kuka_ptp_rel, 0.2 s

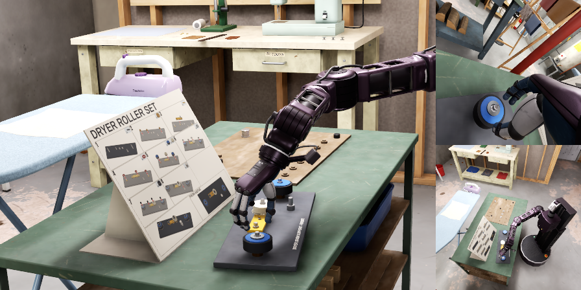R joints 87 -2 -92 53 62 -58 48, 640 115 81, 0 0 -100, 96 28 1, 40, tips 13 13 104, 20 65 105, 5 66 105, -8 34 55, -18 33 49. Torso joints 536. Base. Camera 984 1396 609, -20 -94 -27, -97 22 -5

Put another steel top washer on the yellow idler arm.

PTP_REL {A1 0.66, A2 9.10, A3 0.59, A4 12.62, A5 -0.71, A6 -1.36, A7 1.05}
SET_ring({ring_x 0.0, ring_y -0.2, ring_z 1.1})
